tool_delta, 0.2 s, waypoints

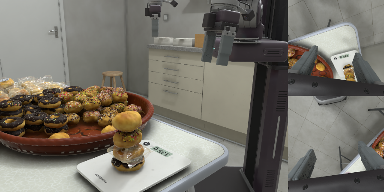R 52 30 1218, 0 100 0, -7 0 -100, 94. L 190 85 688, -14 99 -6, 21 -3 -98, 79. Camera 318, 0 26 96, 100 0 0

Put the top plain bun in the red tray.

R500500500 L455524525496489484500
